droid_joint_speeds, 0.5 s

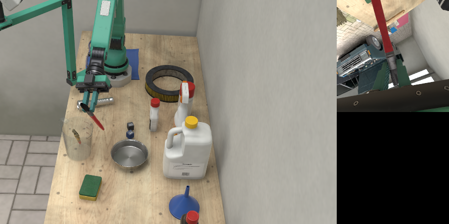R joints 51 9 112 -8 16, 372 -458 314, 58 -72 -39, 81 52 26, 17. Camera 1293 -1175 1362, -46 58 -67, 73 68 9

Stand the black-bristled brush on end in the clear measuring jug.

[0.11, -0.08, 0.19, -0.32, -0.42, 1.00]
